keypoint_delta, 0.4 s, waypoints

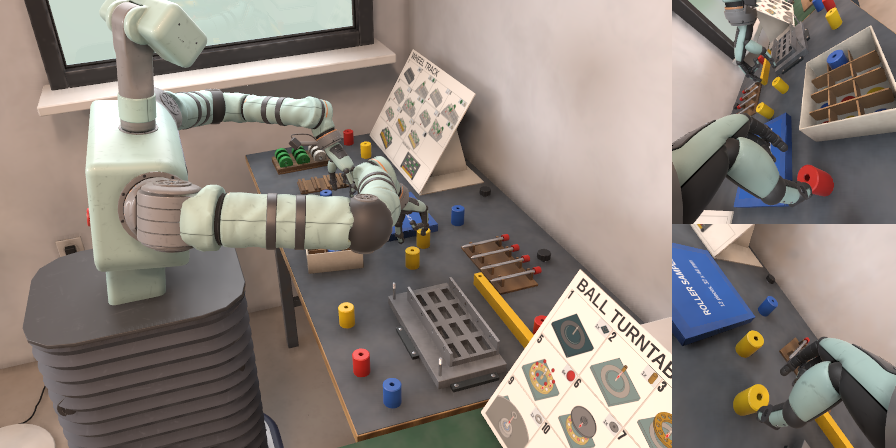R 123 784 1207, 0 100 0, 89 0 46, 28, tips 12 11 105, 13 68 105, 5 36 62. L -28 784 1430, 0 100 0, -71 0 70, 29, tips 13 -10 104, 13 -68 105, 5 -37 63. Base. Camera 1648, -3 53 85, 100 6 0

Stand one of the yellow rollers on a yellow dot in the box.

R500500501496500495503501500t500500500i500500500m500500500 L501524507503500496497500503t500496500i500504500m500500499 B500500501
